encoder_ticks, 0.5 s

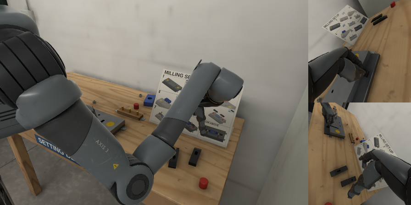R joints 19 20 2 107 55 -101 -47, 540 -217 221, 1 0 -100, 34 94 0, 96, tips 17 -13 122, 29 106 123, 6 107 125, -18 107 121. L joints -18 78 -55 126 -43 -32 95, 307 216 60, 13 -2 -99, -93 34 -13, 0, tips 17 -37 122, 24 -55 125, 6 -51 123, -14 -43 56. Torso joints 857. Base. Camera 46 -587 637, 55 68 -49, 78 -63 2
2261,2280,2070,3262,2679,900,1516,96,17,-13,122,29,106,123,6,107,125,-18,107,121,1848,2938,1417,3480,1558,1680,3128,0,17,-37,122,24,-55,125,6,-51,123,-14,-43,56,857,0,0,2048

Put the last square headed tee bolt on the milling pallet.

2260,2280,2070,3263,2679,900,1516,96,17,-13,122,29,106,124,6,107,125,-18,107,121,1857,2949,1414,3486,1587,1697,3123,0,21,-58,114,23,-39,118,6,-45,120,-13,-43,57,857,0,0,2048
